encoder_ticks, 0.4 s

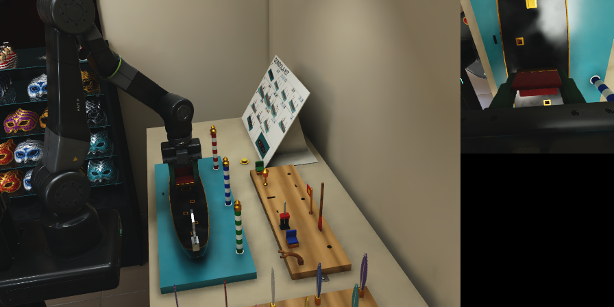R joints -30 22 114 0 44 -60, 379 106 97, 0 0 -100, 100 -1 0, 55. Torso joints 477. Base. Camera 353 -1007 805, 13 86 -50, 98 -18 -5
1711,2298,3345,2046,2549,1366,55,477,0,0,2048

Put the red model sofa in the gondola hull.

1712,2311,3348,2046,2534,1365,45,477,0,0,2048
